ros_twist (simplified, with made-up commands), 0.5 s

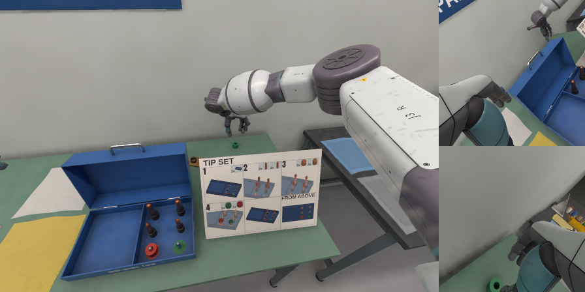R 894 -227 110, 0 -5 -100, 32 -94 5, 51, tips 22 22 153, 30 93 154, 6 94 154. L 487 496 357, 1 1 -100, -90 44 -1, 119, tips 22 14 152, 30 -130 154, 6 -130 154. Base. Head -10 42. Camera 197 -15 651, 73 -13 -67, -17 -98 0

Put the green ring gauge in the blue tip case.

right_twist: {linear: {x: -0.002, y: -0.002, z: -0.091}, angular: {x: -0.01, y: 0.00, z: 0.00}}
right_gripper: {position: 0.051}
right_thumb: {thumb_x: 0.000, thumb_y: 0.000, thumb_z: 0.000}
right_index: {index_x: 0.000, index_y: 0.000, index_z: 0.000}
right_middle: {middle_x: 0.000, middle_y: 0.000, middle_z: 0.000}
left_twist: {linear: {x: 0.000, y: 0.000, z: 0.000}, angular: {x: 0.00, y: 0.00, z: 0.00}}
left_gripper: {position: 0.119}
left_thumb: {thumb_x: 0.000, thumb_y: 0.000, thumb_z: 0.000}
left_index: {index_x: 0.000, index_y: 0.000, index_z: 0.000}
left_middle: {middle_x: 0.000, middle_y: 0.000, middle_z: 0.000}
cmd_vel: {linear: {x: 0.000, y: 0.000}, angular: {z: 0.000}}
head: {pan: 0.00, tilt: 0.00}
